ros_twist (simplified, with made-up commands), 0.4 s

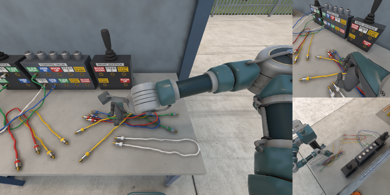R 387 134 117, -25 41 -88, 92 39 -8, 12, tips 17 28 107, 17 66 108, 6 43 74, -10 40 66, -21 39 60. Base. Head 0 47. Camera 133 -2 520, 68 0 -73, 0 -100 0

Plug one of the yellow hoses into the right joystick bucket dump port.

twist: {linear: {x: -0.131, y: 0.150, z: -0.105}, angular: {x: 0.05, y: -0.10, z: 1.05}}
gripper: {position: 0.012}
thumb: {thumb_x: 0.000, thumb_y: 0.000, thumb_z: 0.000}
index: {index_x: 0.000, index_y: 0.000, index_z: 0.000}
middle: {middle_x: 0.000, middle_y: 0.000, middle_z: 0.000}
ring: {ring_x: 0.000, ring_y: 0.000, ring_z: 0.000}
little: {little_x: 0.000, little_y: 0.000, little_z: 0.000}
cmd_vel: {linear: {x: 0.000, y: 0.000}, angular: {z: 0.000}}
head: {pan: 0.00, tilt: 0.00}
